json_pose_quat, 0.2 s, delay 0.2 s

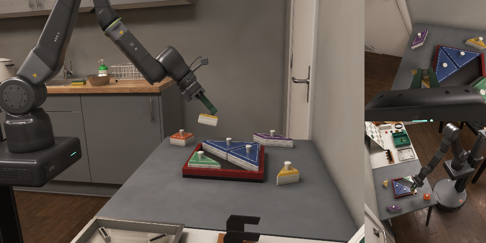R 656 171 149, 61 13 -78, 24 -97 2, 17. Base. Camera 770 -895 387, -20 95 -25, 98 19 -5
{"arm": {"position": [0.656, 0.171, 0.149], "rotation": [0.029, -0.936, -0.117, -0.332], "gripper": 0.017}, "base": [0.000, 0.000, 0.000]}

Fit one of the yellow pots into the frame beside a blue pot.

{"arm": {"position": [0.647, 0.141, 0.149], "rotation": [0.101, -0.920, -0.189, -0.329], "gripper": 0.000}}
